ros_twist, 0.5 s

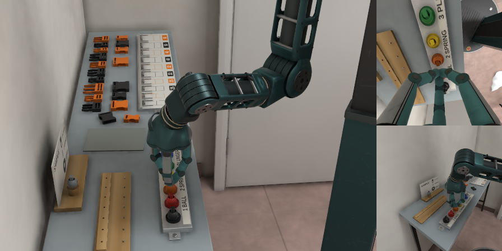R 261 245 65, 0 0 -100, -99 17 0, 0, tips 0 -7 153, 6 3 153, -7 4 153. Base. Camera -186 1033 738, 39 -77 -51, -89 -46 0

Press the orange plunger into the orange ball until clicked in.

twist: {linear: {x: 0.013, y: -0.023, z: -0.003}, angular: {x: 0.00, y: 0.00, z: 0.00}}
gripper: {position: 0.000}
thumb: {thumb_x: 0.000, thumb_y: -0.011, thumb_z: 0.007}
index: {index_x: 0.016, index_y: 0.010, index_z: 0.011}
middle: {middle_x: -0.013, middle_y: 0.008, middle_z: 0.010}
cmd_vel: {linear: {x: 0.000, y: 0.000}, angular: {z: 0.000}}
